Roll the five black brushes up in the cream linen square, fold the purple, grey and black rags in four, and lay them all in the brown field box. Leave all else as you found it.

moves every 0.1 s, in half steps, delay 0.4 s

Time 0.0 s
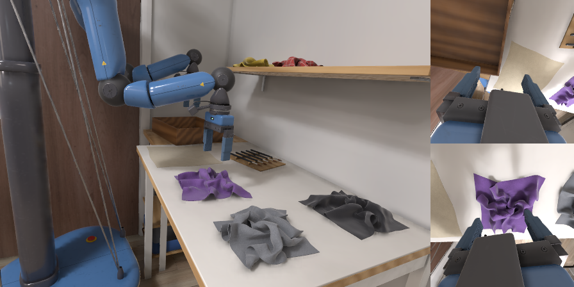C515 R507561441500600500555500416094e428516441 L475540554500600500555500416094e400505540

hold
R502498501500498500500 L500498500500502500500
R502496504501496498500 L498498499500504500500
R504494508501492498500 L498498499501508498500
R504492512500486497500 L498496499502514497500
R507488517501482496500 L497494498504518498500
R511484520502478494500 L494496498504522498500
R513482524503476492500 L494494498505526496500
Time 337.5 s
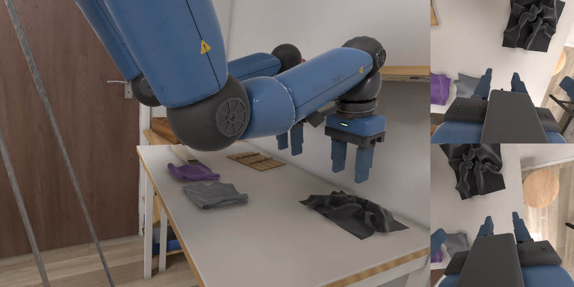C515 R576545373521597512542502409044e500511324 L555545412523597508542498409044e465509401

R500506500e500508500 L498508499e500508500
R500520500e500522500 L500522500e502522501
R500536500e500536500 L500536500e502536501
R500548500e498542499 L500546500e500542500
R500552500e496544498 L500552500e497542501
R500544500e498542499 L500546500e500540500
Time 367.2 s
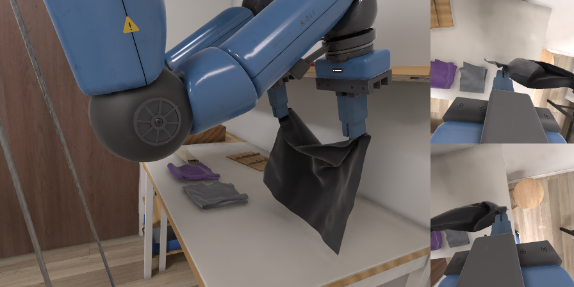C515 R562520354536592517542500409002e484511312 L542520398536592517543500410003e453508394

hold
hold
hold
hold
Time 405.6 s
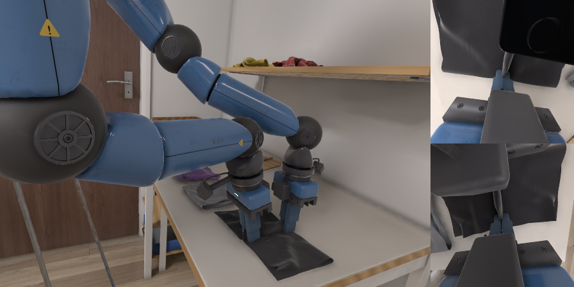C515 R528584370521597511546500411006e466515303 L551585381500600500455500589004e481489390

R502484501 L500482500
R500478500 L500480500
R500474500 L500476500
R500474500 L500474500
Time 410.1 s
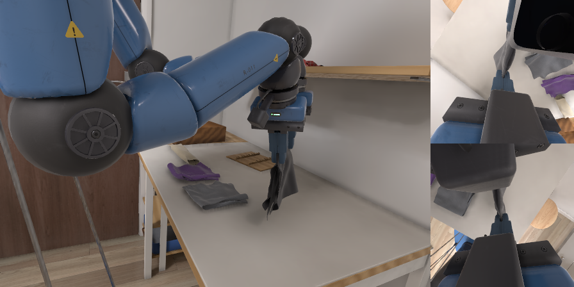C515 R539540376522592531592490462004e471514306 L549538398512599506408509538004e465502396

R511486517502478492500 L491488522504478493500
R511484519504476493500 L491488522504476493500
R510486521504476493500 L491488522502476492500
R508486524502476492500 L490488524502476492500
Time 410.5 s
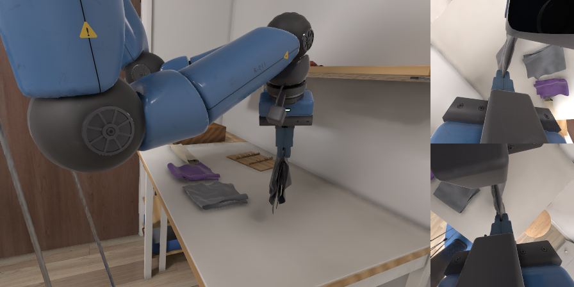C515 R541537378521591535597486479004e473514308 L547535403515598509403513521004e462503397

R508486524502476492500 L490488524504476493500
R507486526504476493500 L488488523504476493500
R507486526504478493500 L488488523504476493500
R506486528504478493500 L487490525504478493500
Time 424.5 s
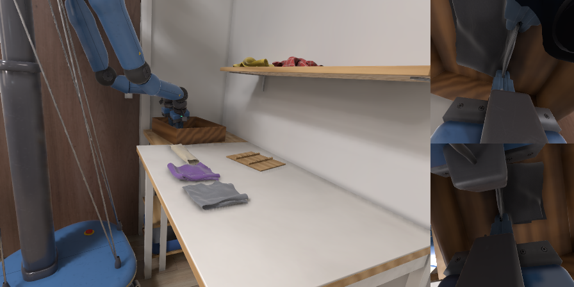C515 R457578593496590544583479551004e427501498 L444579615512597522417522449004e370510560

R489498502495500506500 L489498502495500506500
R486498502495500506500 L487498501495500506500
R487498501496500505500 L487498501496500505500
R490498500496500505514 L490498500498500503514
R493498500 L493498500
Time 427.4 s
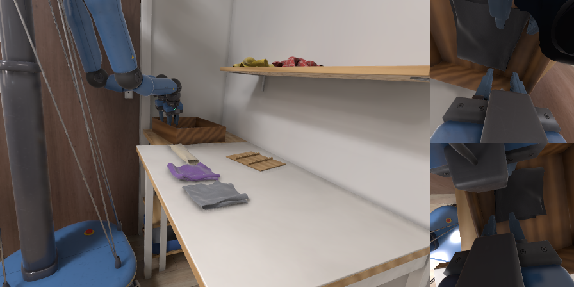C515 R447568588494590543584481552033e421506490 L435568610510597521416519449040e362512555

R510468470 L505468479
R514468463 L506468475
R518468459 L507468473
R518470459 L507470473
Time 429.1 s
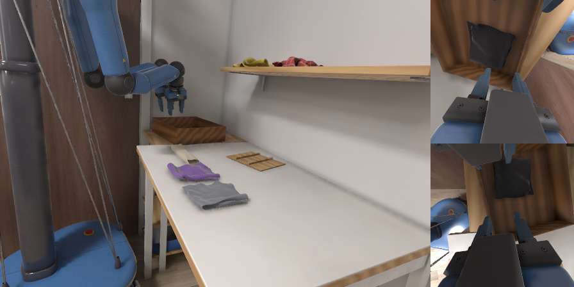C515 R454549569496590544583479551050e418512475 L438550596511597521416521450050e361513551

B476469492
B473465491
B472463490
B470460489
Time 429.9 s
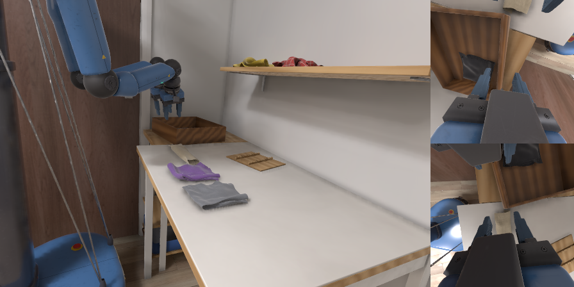C515 R455549534498590544586479547050e415512444 L441550562512597521414521454050e362513522

B467458488
B469459489
B471461490
B472464490
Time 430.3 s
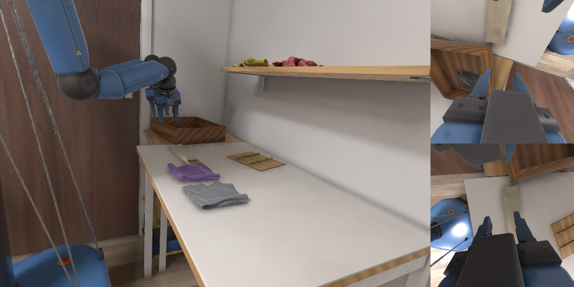C515 R456549506499590544587479544050e412512418 L442550534513597520412521457050e362513498

B474467490
B478471492
B482475494
B485480494
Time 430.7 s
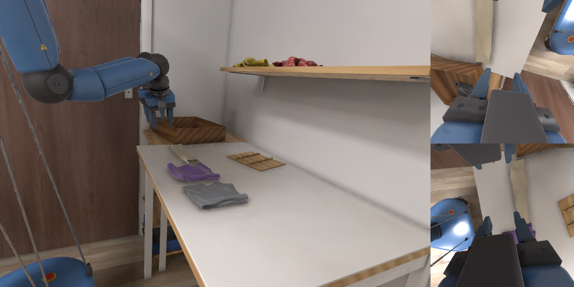C515 R455549480501590544589479541050e409512394 L442550509514597520411521460050e361513476

B488485495
B492489497
B496494499
hold
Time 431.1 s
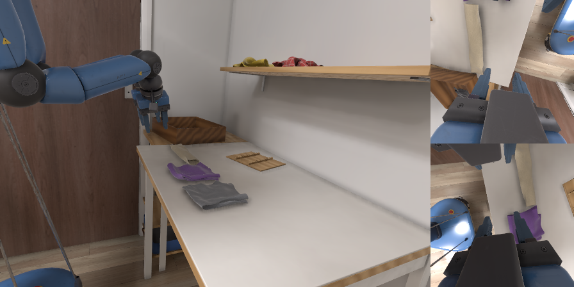C515 R454549462502590544590479539050e405512376 L441549491514597520410521462050e359513459

hold
hold
hold
hold
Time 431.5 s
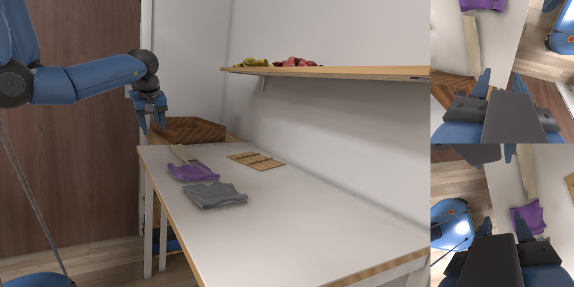C515 R453549456502590544590479538050e404512369 L441550486515597520410521463050e359513452

R499498497500500500520 L499498497500500500520
R505502496496500500500 L505500496
R513504493490500497500 L511504492497500501500
R524508488484502496500 L519508485495498502500
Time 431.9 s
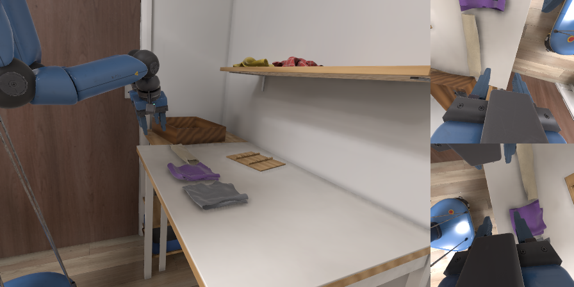C515 R453549457502590544590479538050e404512369 L442550487514597519410521463050e359513453

R533512481479502498500 L526512480492498503500
R538518475472502497500 L534514475489498503500
R542518472471502494500 L536514469489498503500
R542518472471500494500 L537516468489498503500
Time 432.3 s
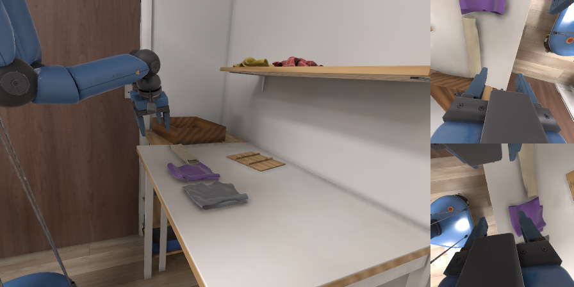C515 R455550456504592539590480539070e405511370 L443550485514597518410520462070e360513453

R542518472472500497500 L536518469489498503500
R536518474477502497500 L531518471492498503500
R530520477484502496500 L527516474493498501500
R524520481491500500500 L522518475495500502500
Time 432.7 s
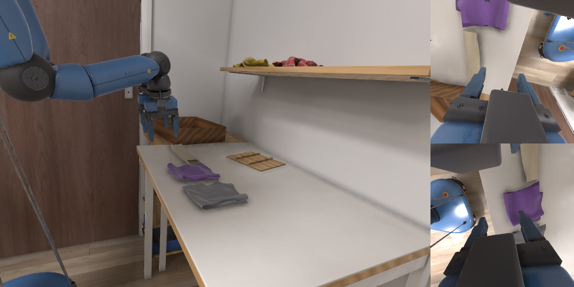C515 R464554450507598520590485541070e410509376 L451554479511599511410515459070e367511454

R518522482495500504500 L518522478495500504500
R517526484497500505500 L518526478
R517530484497500505500 L518528478498500504500
R517532484 L516532479497500505500
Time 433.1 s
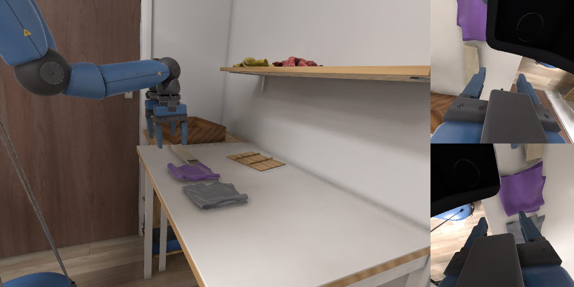C515 R471558445509599505590490543070e414506381 L457558473509599505410510457070e374509454

R516532486498500504500 L516532479498500504500
R515530485498500504500 L515532481498500504500
R514528487 L514528482498500504500
R512526490499500502500 L510526485
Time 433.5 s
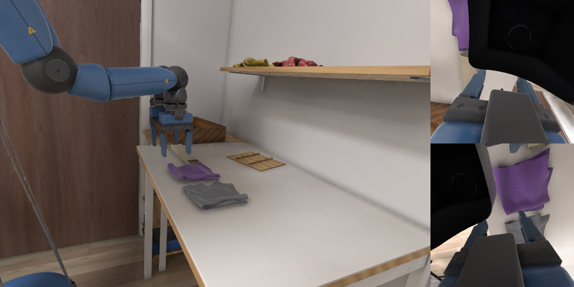C515 R475564441505600503590495543070e418504381 L461564468506600503410506457070e378507454

R509522491 L509522487499500502500
R506516492499500502500 L506516492
R503510495 L505508496
L502504496
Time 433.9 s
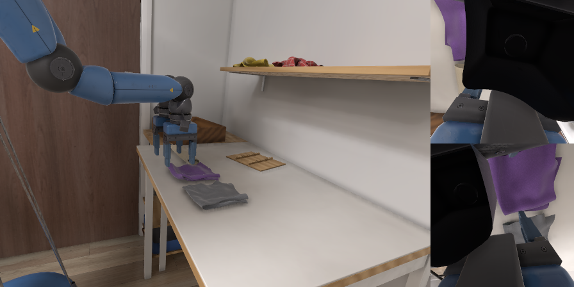C515 R479571439503600502590497543070e420503381 L465571464502600502410503457070e384505453

hold
hold
hold
hold
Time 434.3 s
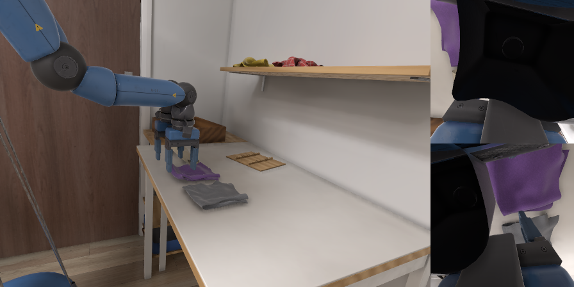C515 R480574437501600501590498543070e422502382 L466574463502600501410502457070e386503453

hold
L499500502
R499498502
L499498502
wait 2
R502506501 L500506500
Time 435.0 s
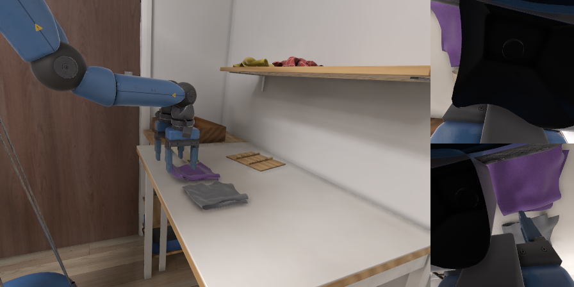C515 R480574437501600501590498543070e422502382 L466574462502600501410502457070e386503453

R502512501 L500512500499500502500
R502518501 L502518501
R503524504499500502500 L501524503
R503528504 L501528503499502502500
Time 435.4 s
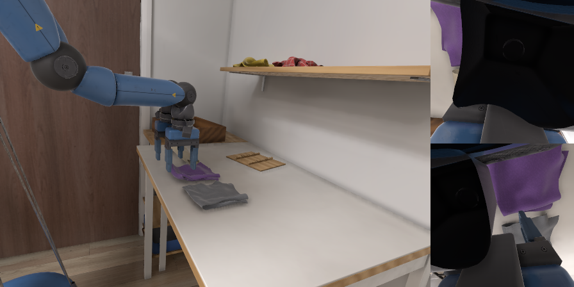C515 R480574438501600501590498543070e422502382 L466574463502600501410502457070e386503453

R504528505499502502500 L501526503
R503522504 L502520501
R502514501 L500514500
L500506500
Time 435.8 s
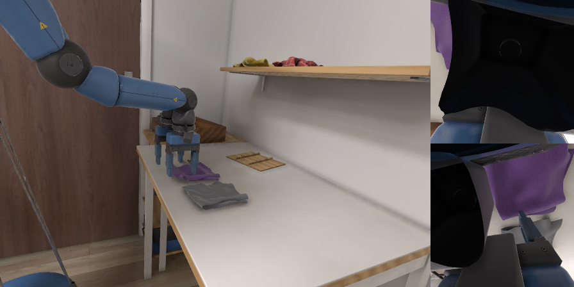C515 R480579438501600500590499543070e424501384 L466579463501600501410501457070e388502453

hold
hold
hold
hold
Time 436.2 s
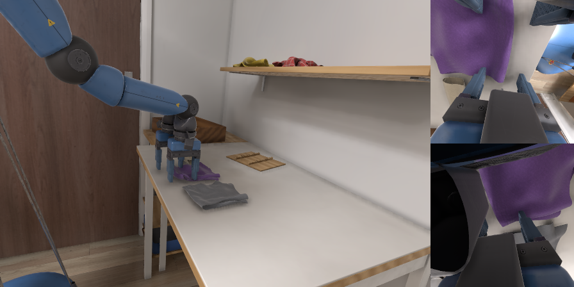C515 R481583439500600500591500542070e426499386 L466583463500600500409500458070e390501454

R500502500 L500502500
R500506500 L500506500
R500508500 L500508500
L498506499
L498506499499500502500
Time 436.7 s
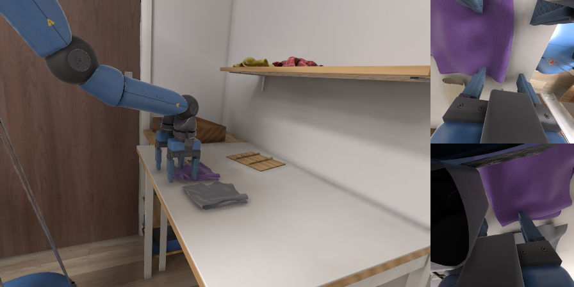C515 R481583439500600500591500542070e426499386 L466584463500600500409500458070e390501454

hold
R498502499
R496502498 L495506497
R492502498 L488504496
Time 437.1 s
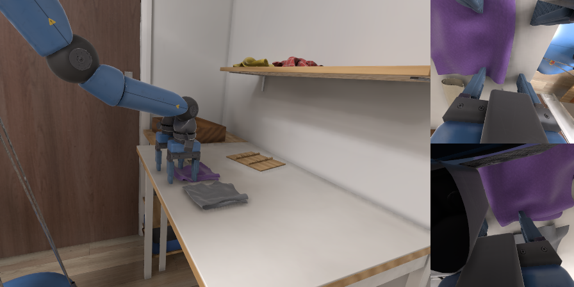C515 R481584439500600500591500542070e427498387 L466585463500600500409501458070e391500454

R485502494 L483504493
R481502490 L480506492499500502500
R477502488 L474506489
R472502485 L471506487
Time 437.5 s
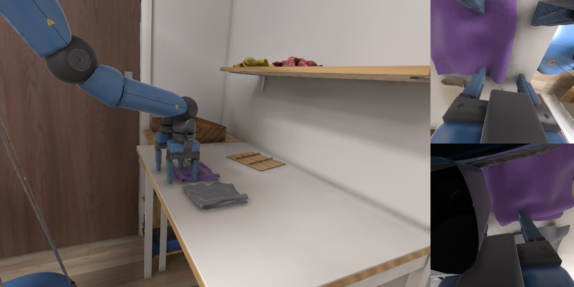C515 R481585438500600500591500542070e426499386 L466584463501600500410501457070e391500454

R467504485 L469506486
R467504485 L465506484
R464504483 L464508483
R462504482 L464508483
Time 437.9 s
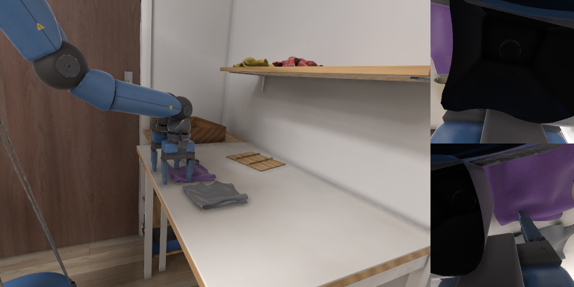C515 R477585437501600500591499542070e422502383 L463585462501600500410501457070e386503453

R463504480 L462506482
R463504480 L462506482
R465504481 L465506486
R467504485 L466506487
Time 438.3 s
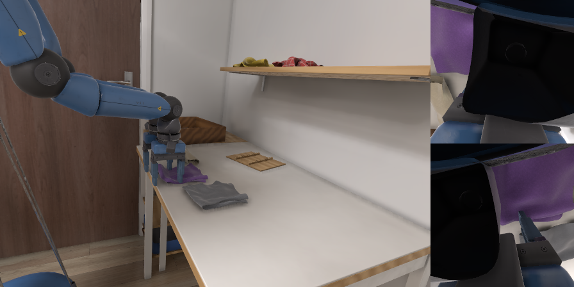C515 R469585433501600501591499542070e416506378 L456585458501600500410501457070e379507451

R469504486 L471508487
R475504487 L474506489
R479504489 L478506491
R484504492 L483506493
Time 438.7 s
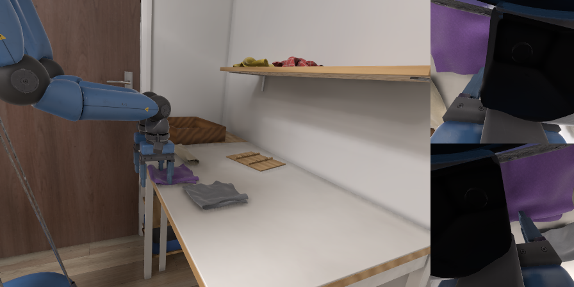C515 R462585429501600501591499542070e409510372 L449585455501600500410501457070e371510450

R489504494 L487506495
L490506497
R496504498
hold
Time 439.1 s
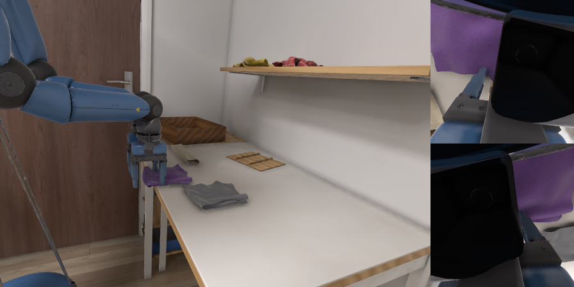C515 R457585427501600501591499542070e405512368 L445585453501600500410501457070e366512449

hold
L495506497
R497504496 L493506496
L491506495
R495504497 L489506494
R493504496498498504500 L487506495498500504500
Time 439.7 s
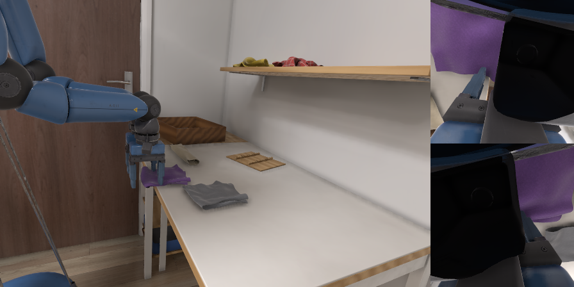C515 R456585427501600501591499542070e404512367 L444585453501600500410501457070e365512449

R494504495 L487506495
R494504495 L489506494
R496504495498500499500 L491506495502500501500
R497504496501500494500 L494506499504500497500
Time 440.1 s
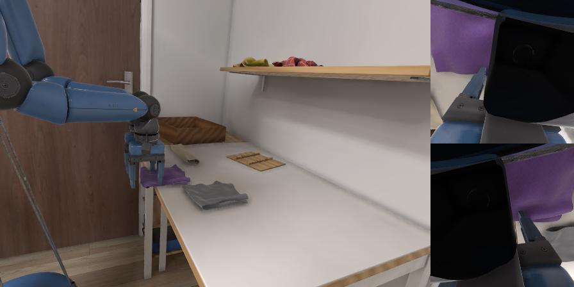C515 R455585427501600501591499542070e403512367 L443585452501600500410501457070e364512449

R496504498506500489500 L497506501505500491500
R498504499508500484500 L500506500507500486500
R500502500508500480500 L502506501509500482500
R502500501509500478500 L502504501509500478500
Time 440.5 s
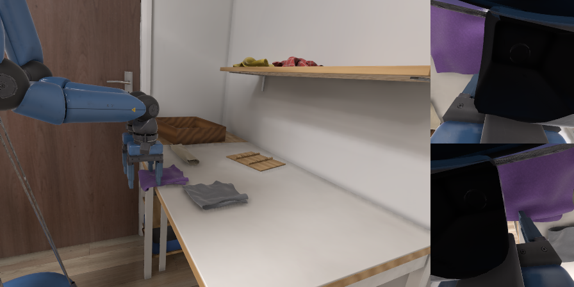C515 R454585426501600500590499543070e403512366 L442585451502600501410502457070e362512448

R502502501509500478500 L502504501509500478500
R500504500512500477500 L502506501510500476500
R502506501513500475500 L502506501513500475500
R503508499512500473500 L502506501514500473500
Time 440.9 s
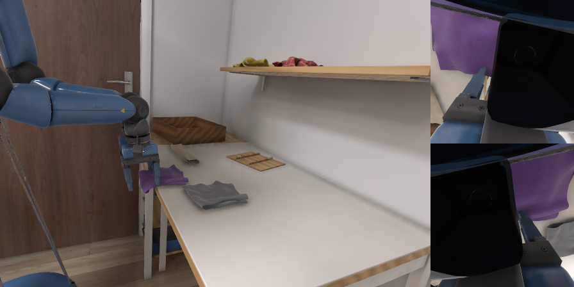C515 R454585426513599506589486543070e397514361 L442586451512599506410513458070e356514448

R502508501513500471500 L502508501513500471500
R502508501513500471500 L501510503513500471500
R504508502512500473500 L501508503512500473500
R504508502514500473500 L504506502512500473500
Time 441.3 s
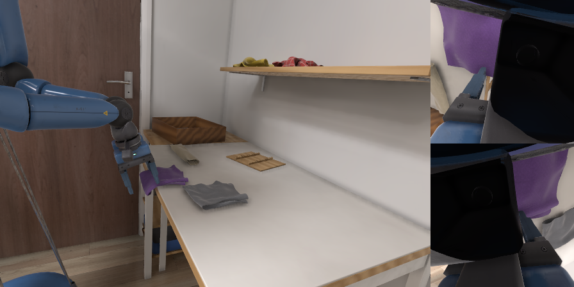C515 R454586426530594514585467541070e391515354 L442587452529594514415533460070e347515447

R505506503514500473500 L505506503512500473500
R506506501512500473500 L505508503514500473500
R506506501513500471500 L505506503515500472500
R505506503513500471500 L505506503513500471500
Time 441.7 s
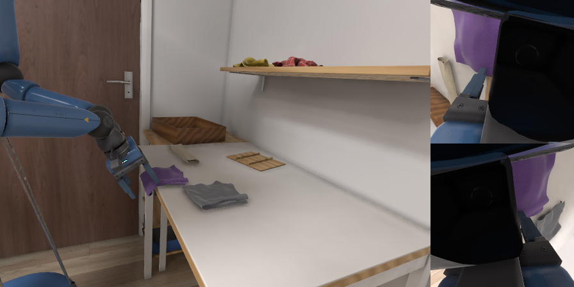C515 R455588426549584522576446536070e387515347 L443588452549584523424554464070e339515448

R505506503515500472500 L505506503513500471500
R507504504514500473500 L507504504512500473500
R505504503510500476500 L506504501510500476500
R505502503508500480500 L506502501508500480500
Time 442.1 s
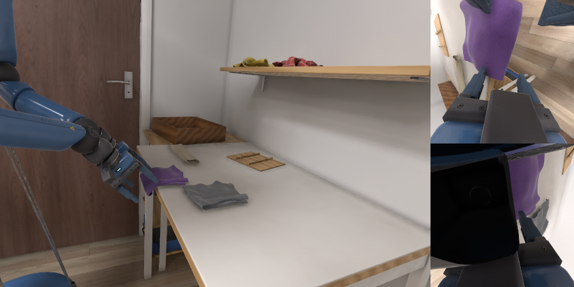C515 R456590426566569530562428530070e386514344 L444590453565569531437572471070e336514449

R504502502508500484500 L504500502508500484500
R502500501506500489500 L502500501506500489500
hold
hold
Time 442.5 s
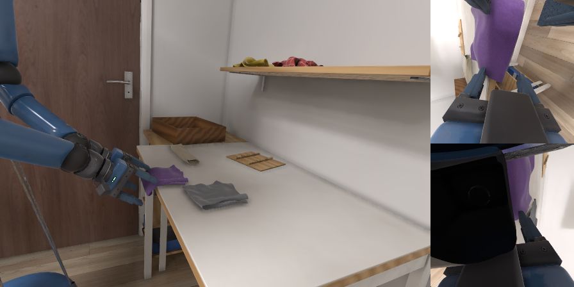C515 R457591427578551536546414523070e387514345 L445591453577552537453586478070e337514449

hold
R504498502502500496500 L504498502502500496500
R507498504504500493500 L507496504504500493500
R509496505507500488500 L509496505505498487500
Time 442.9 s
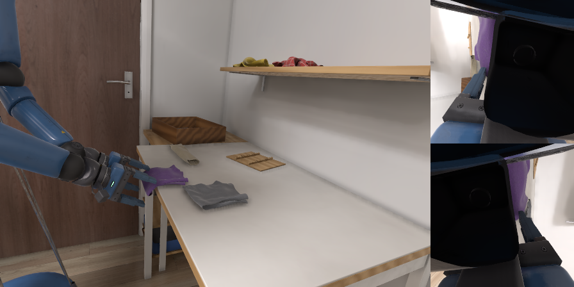C515 R458591427582543538539410519070e388515347 L446592453581544538461590482070e339515449

R512494504508500484500 L511494506507498483500
R512494504508500484500 L512492507508500484500
R511494506507500486500 L512492507508500484500
R509492505507500486500 L509492505507500486500
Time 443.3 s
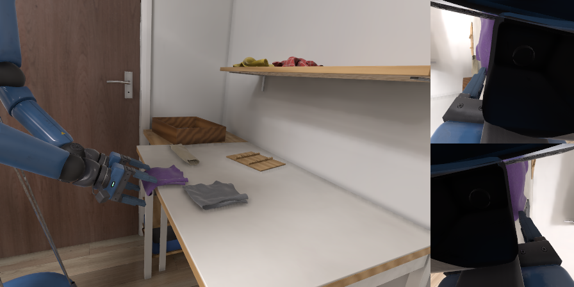C515 R459591428583541539536409518070e389515349 L447591453583541539463591483070e341515448

R507492504507500486500 L507490504507500488500
R505492503506500489500 L505490503504500488500
R504490502505500491500 L504492502503500490500
R502490501 L502490501504500493500
